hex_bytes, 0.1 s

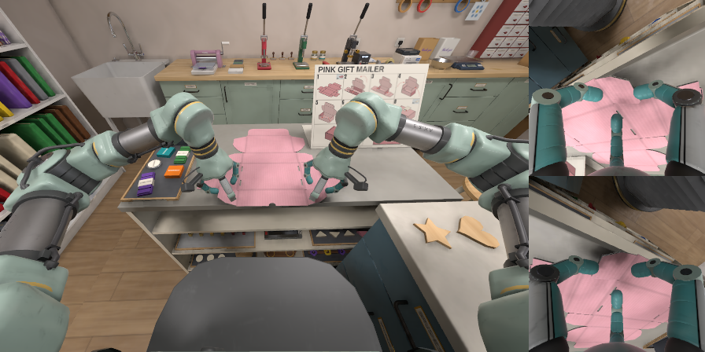R 154 405 341, -18 98 0, -98 -18 -1, 48, tips 0 -36 135, 26 15 133, -26 15 133. L -109 404 338, 18 98 1, -98 18 -1, 46, tips 0 34 134, 26 -15 132, -26 -15 132. Base. Head 0 45. Camera 1293, 0 71 70, 100 0 0

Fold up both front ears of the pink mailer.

8048477D1800800800BB28008077F38008008008008008008017BB7D5800800800BD0800800800800800800800800800800800800800800
